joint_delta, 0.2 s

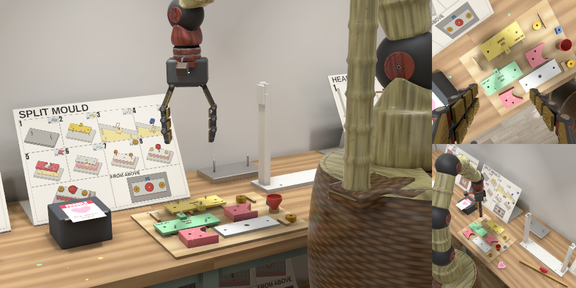R joints -22 12 24 105 0 39 59, 498 194 230, -1 0 -100, -61 -79 1, 88. Torso joints 262. Camera -741 958 604, 80 -54 -26, -56 -83 -1

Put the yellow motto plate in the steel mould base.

R530540515476497463658500
